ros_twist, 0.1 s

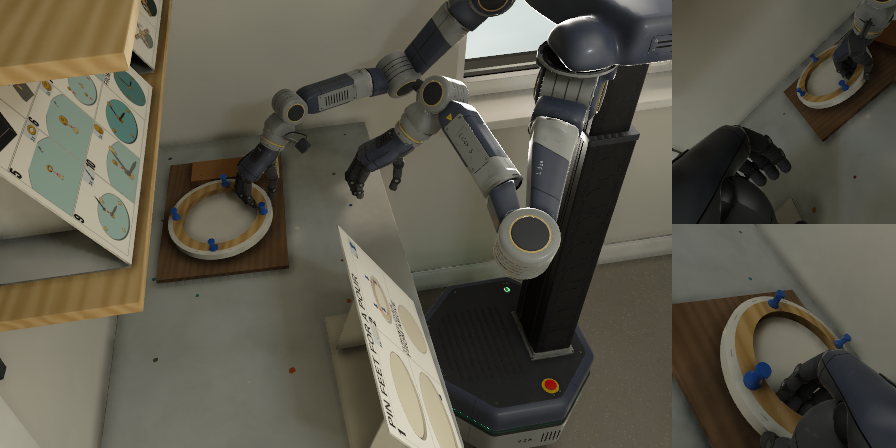R 649 -97 57, 0 1 -100, 91 42 0, 28, tips 18 26 124, 21 70 126, 3 68 125, -13 69 122, -27 85 110. L 410 142 255, 3 2 -100, -99 14 -3, 50, tips 15 -14 124, 21 -79 125, 4 -80 125, -13 -80 121, -27 -82 109. Base. Camera 591 1105 1088, -7 -72 -69, -99 15 -5

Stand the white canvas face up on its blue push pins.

right_twist: {linear: {x: -0.065, y: 0.050, z: 0.121}, angular: {x: 0.51, y: 0.06, z: -0.15}}
right_gripper: {position: 0.014}
right_thumb: {thumb_x: -0.012, thumb_y: 0.001, thumb_z: 0.004}
right_index: {index_x: 0.005, index_y: -0.007, index_z: -0.009}
right_middle: {middle_x: 0.000, middle_y: 0.000, middle_z: 0.000}
right_ring: {ring_x: 0.002, ring_y: -0.014, ring_z: -0.002}
right_little: {little_x: 0.000, little_y: 0.000, little_z: 0.000}
left_twist: {linear: {x: 0.039, y: -0.035, z: 0.045}, angular: {x: 0.05, y: -0.15, z: -0.61}}
left_gripper: {position: 0.050}
left_thumb: {thumb_x: 0.000, thumb_y: 0.000, thumb_z: 0.000}
left_index: {index_x: 0.000, index_y: 0.000, index_z: 0.000}
left_middle: {middle_x: 0.000, middle_y: 0.000, middle_z: 0.000}
left_ring: {ring_x: 0.000, ring_y: 0.000, ring_z: 0.000}
left_little: {little_x: 0.000, little_y: 0.000, little_z: 0.000}
cmd_vel: {linear: {x: 0.000, y: 0.000}, angular: {z: 0.00}}
